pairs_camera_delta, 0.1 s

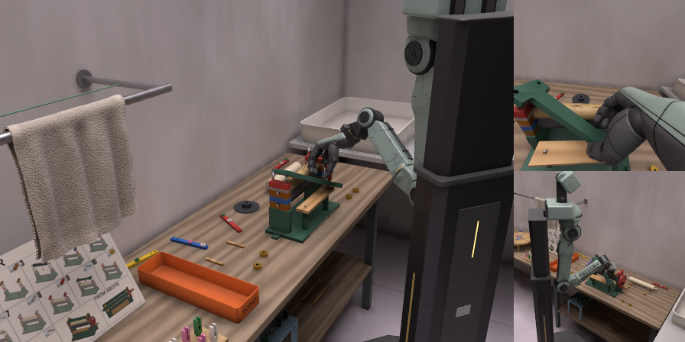R 227 4 1722, -31 95 11, -59 -28 76, 41, tips 19 26 149, 30 86 150, 9 87 150, -13 48 79. Base. Camera 866, -3 -92 -39

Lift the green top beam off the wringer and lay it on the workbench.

position x=-5 y=+13 z=+1 rotation rx=+0.3 ry=+0.1 rz=-0.1 grip=+1 thumb thumb_x=+0 thumb_y=+0 thumb_z=+0 index index_x=+0 index_y=+0 index_z=+0 middle middle_x=+0 middle_y=+0 middle_z=+0 ring ring_x=+0 ring_y=+0 ring_z=+0 | base forward=+0 left=+0 turn_left=+0.0
